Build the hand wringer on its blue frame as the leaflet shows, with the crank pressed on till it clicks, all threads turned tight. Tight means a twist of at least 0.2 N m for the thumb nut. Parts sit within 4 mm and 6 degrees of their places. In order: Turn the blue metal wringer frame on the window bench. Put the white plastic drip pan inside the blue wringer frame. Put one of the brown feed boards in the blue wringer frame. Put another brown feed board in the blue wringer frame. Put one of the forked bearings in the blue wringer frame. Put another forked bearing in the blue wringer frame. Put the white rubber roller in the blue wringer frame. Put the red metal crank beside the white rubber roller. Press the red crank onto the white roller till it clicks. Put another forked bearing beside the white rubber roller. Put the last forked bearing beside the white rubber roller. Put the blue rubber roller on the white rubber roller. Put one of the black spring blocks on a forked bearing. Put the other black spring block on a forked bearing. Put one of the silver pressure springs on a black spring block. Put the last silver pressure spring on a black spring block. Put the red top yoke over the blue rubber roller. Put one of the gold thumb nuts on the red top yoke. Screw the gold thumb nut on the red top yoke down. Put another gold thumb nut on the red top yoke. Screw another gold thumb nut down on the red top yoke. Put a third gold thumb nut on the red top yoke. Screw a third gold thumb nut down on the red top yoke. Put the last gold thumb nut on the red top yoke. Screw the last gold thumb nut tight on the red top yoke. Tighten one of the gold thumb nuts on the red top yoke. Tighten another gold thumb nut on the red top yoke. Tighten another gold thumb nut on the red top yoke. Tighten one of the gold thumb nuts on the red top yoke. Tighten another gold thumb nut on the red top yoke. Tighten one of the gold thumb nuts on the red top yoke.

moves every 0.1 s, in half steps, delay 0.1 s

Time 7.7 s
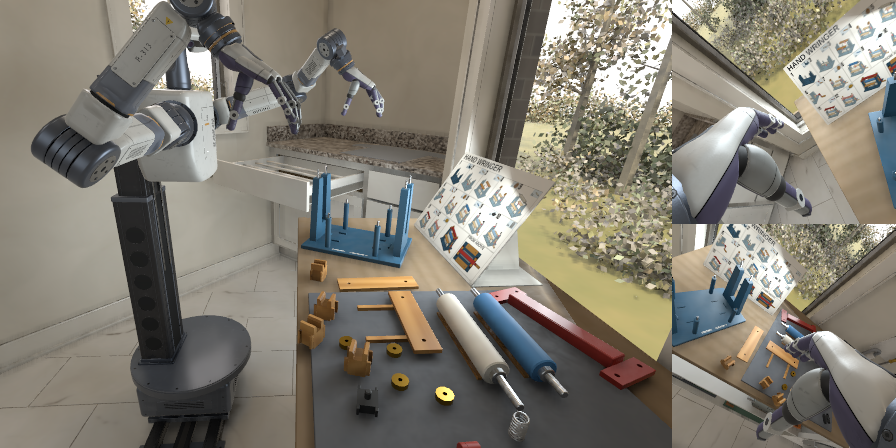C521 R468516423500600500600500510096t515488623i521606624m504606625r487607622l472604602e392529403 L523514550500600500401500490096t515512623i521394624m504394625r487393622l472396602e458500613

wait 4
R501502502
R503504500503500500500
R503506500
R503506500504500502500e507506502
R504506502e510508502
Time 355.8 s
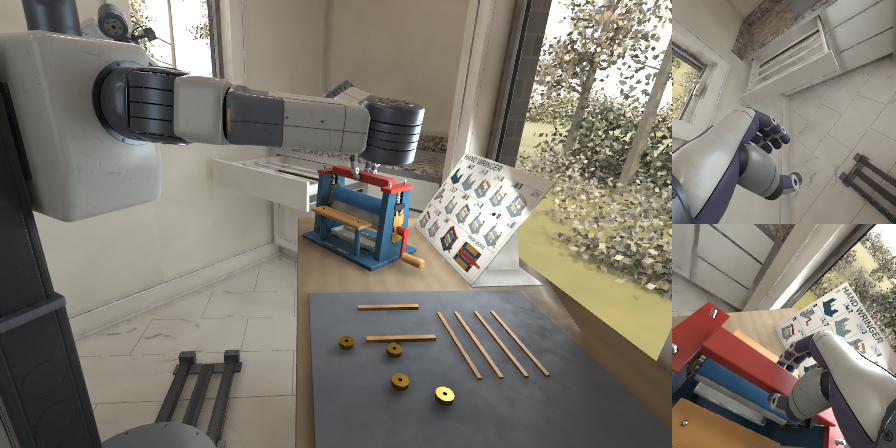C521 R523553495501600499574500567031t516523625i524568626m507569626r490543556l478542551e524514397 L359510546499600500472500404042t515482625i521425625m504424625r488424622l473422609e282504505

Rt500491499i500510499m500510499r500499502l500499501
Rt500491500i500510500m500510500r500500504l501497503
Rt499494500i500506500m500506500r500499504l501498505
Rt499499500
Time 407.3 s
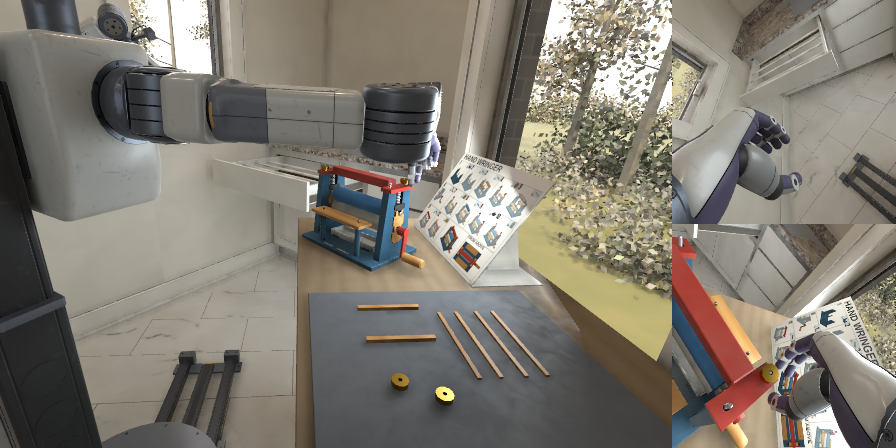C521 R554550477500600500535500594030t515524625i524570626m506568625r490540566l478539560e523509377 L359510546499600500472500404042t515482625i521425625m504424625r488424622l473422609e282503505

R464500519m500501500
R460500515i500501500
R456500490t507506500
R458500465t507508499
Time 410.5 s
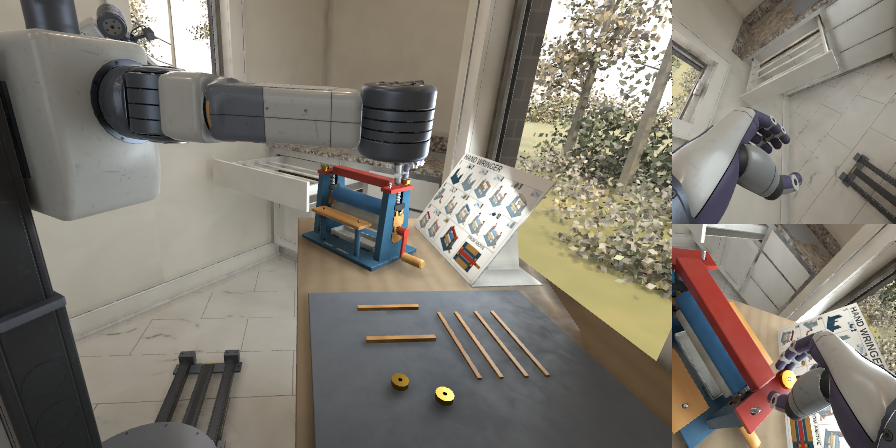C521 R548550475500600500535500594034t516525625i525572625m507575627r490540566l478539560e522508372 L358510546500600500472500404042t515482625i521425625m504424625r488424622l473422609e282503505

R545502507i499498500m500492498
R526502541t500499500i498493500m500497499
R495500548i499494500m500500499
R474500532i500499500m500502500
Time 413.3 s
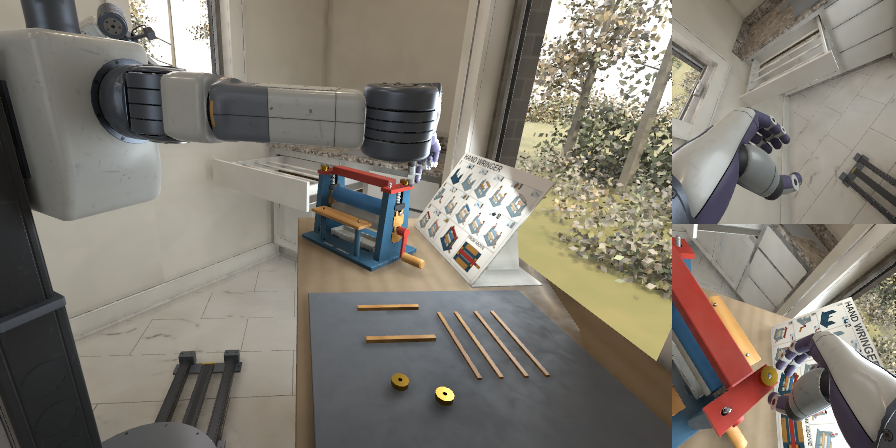C521 R554551478500600500535500594030t515524625i524569625m506569625r490540566l478539560e523508377 L359510546499600500472500404042t515482625i521425625m504424625r488424622l473422609e282503505

R464500519m500501500
R460500515t504503500
R456498490t507506500
R458498465t507508499
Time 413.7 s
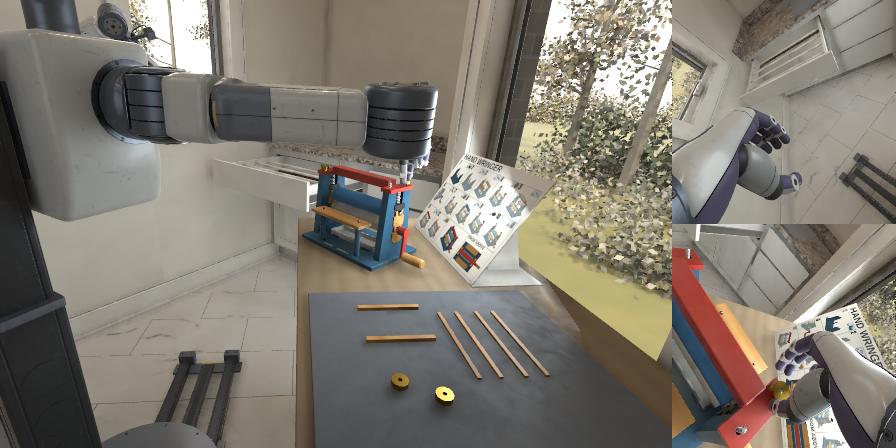C521 R547550480500600500535500594033t514521625i524569625m506570625r490540566l478539560e523508377 L359510546499600500472500404042t515482625i521425625m504424625r488424622l473422609e282503505

R491500458t503504499
R527500470t499500500
R552502475
R558504476m499493499
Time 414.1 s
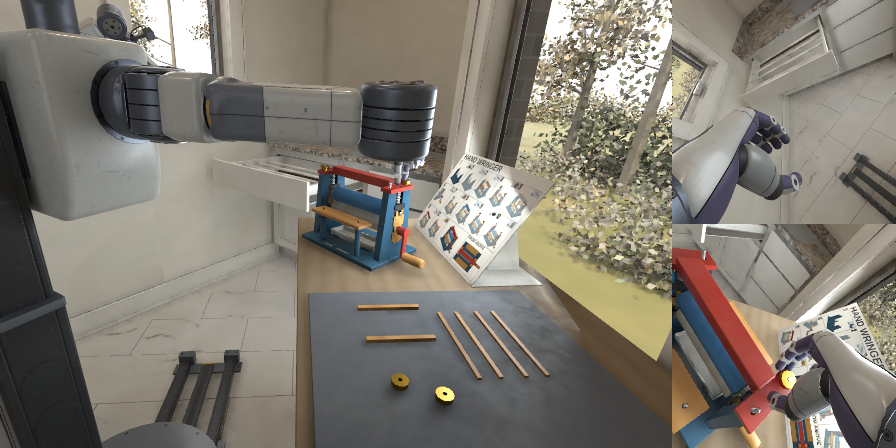C521 R548550475500600500535500594034t516524624i524571626m507575626r490540566l478539560e522508372 L358510546500600500472500404042t515482625i521425625m504424625r488424622l473422609e282503505

R546502506m499492499
R529502538i498493499m500497500
R495500548i499495499m500501500
R474502532i500499500
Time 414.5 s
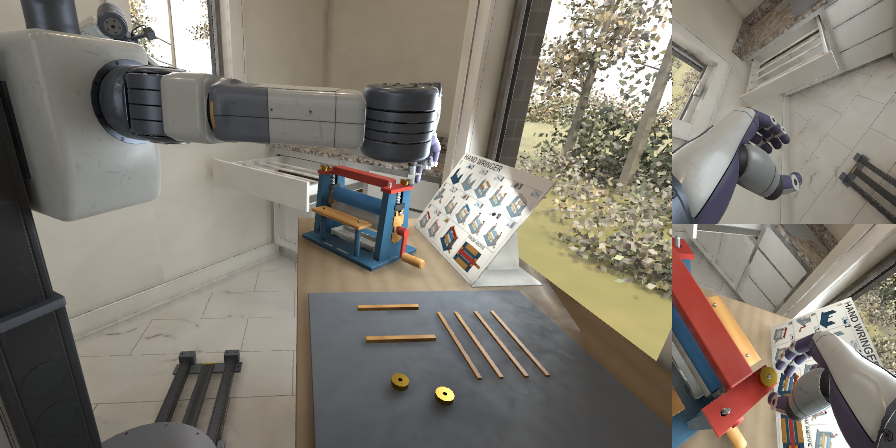C521 R554551478500600500535500594030t514523625i524569625m506569625r490540566l478539560e523509377 L359510546499600500472500404042t515482625i521425625m504424625r488424622l473422609e282503505

R463500518
R460498515i500501500
R457498491t506506499
R459500466t507509499
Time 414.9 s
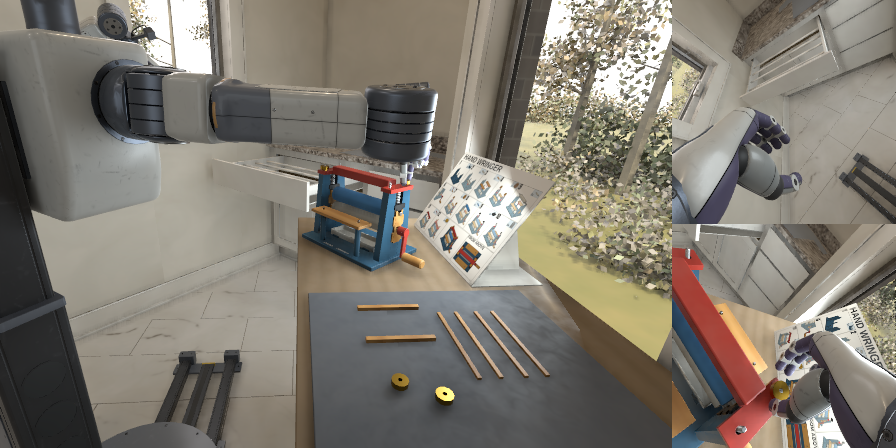C521 R547550480500600500535500594033t514521625i524569625m506570625r490540566l478539560e523509377 L359510546499600500472500404042t515482625i521425625m504424625r488424622l473422609e282503505

R491502458t503505499
R527500467t500501500
R551500474t498498500
R558502476m499493498
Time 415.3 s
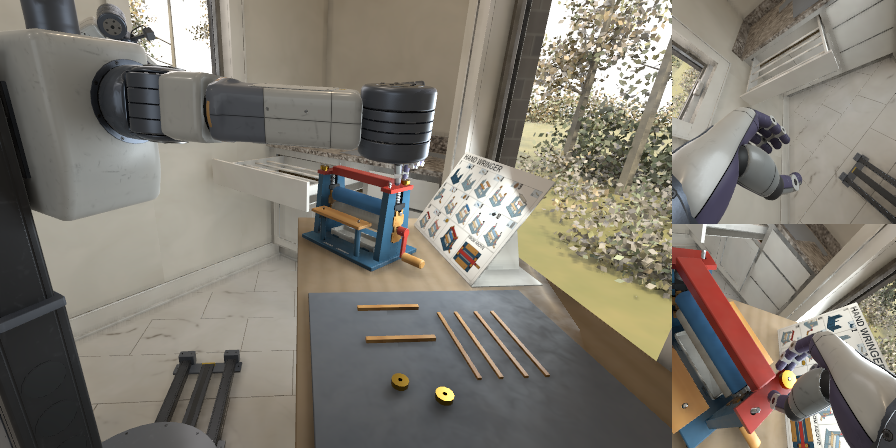C521 R548550475500600500535500594033t516525624i524572625m507575626r490540566l478539560e522509372 L358510546500600500472500404042t515482625i521425625m504424625r488424622l473422609e282503505

R545502507m499492498e507494521
R527500540i498493499m500497499e511496548
R495498548i499495499m500500501e510496544
R474500532i500499500
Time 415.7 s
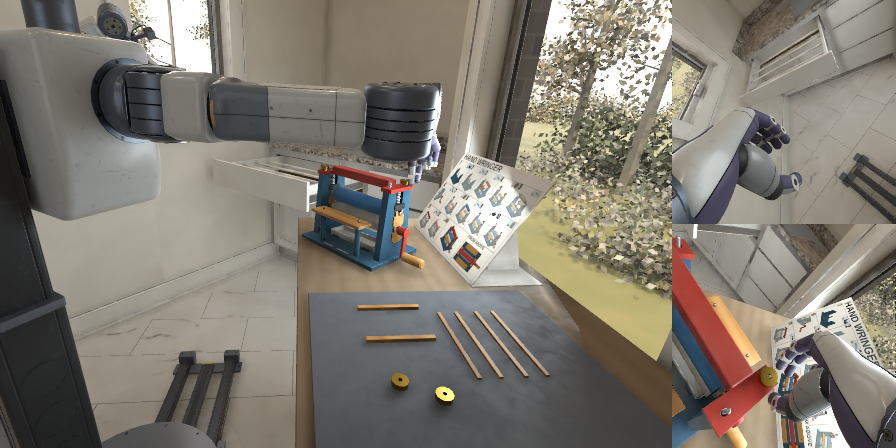C521 R554551478500600500535500594031t514523624i523569625m506569625r490540566l478539560e523508377 L359510546499600500472500404042t515482625i521425625m504424625r488424622l473422609e282503505

R464500519m500501500
R460498515
R458498490t506507500
R459500466t507509500
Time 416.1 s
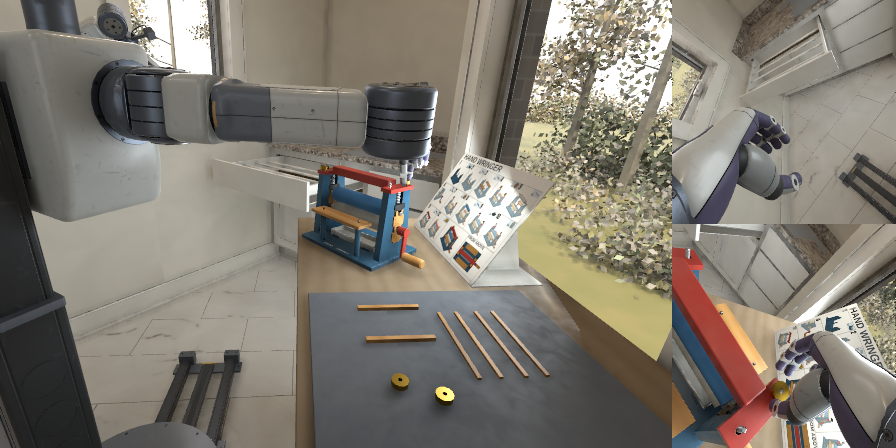C521 R547550480500600500535500594033t514521624i524569625m506569625r490540566l478539560e523508377 L359510546499600500472500404042t515482625i521425625m504424625r488424622l473422609e282503505

R495502468t503504500
R531500490t499500500
R539500504m500498500
R525502505m500497500
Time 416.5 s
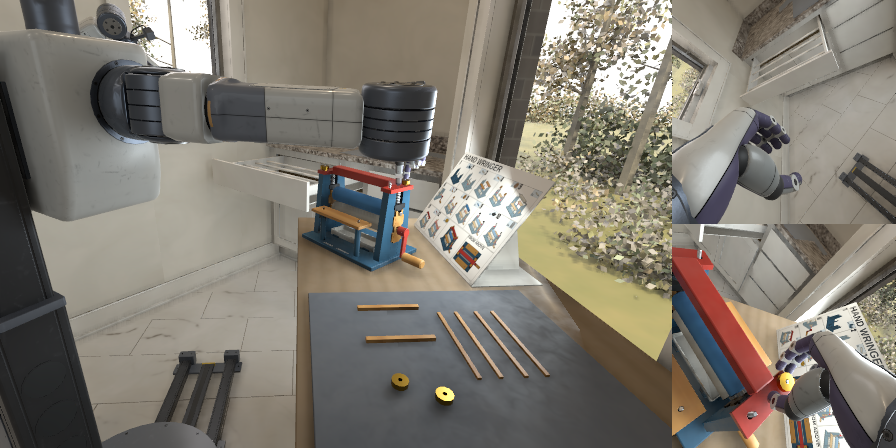C521 R549550477500600500535500594030t515525624i524569625m506571625r490540566l478539560e523508374 L358510546500600500472500404042t515482625i521425625m504424625r488424622l473422609e282503505

Rt500499500m500499500
hold
hold
hold
